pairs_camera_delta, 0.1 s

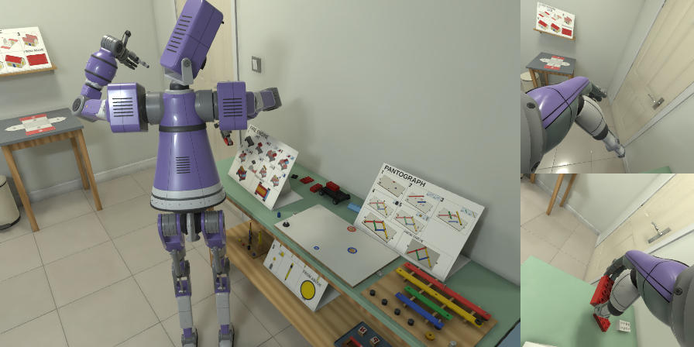R -180 -186 2058, 17 80 58, -42 -47 78, 58, tips 15 9 124, 24 82 125, 6 82 125, -10 42 57. L -570 -522 1775, 60 33 73, 66 30 -68, 96, tips 15 12 123, 21 -106 124, 4 -106 125, -13 -107 122. Base. Camera 981, -1 -87 -48

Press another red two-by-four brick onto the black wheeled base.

R: position x=+18 y=-44 z=-28 rotation rx=+1.0 ry=+0.3 rz=+2.5 grip=-15 thumb thumb_x=+2 thumb_y=+27 thumb_z=-4 index index_x=-1 index_y=-14 index_z=-2 middle middle_x=+0 middle_y=-14 middle_z=-3 ring ring_x=+0 ring_y=+0 ring_z=+0 | L: position x=+0 y=+0 z=+0 rotation rx=+0.0 ry=-0.1 rz=+0.0 | base forward=+0 left=+0 turn_left=+0.0
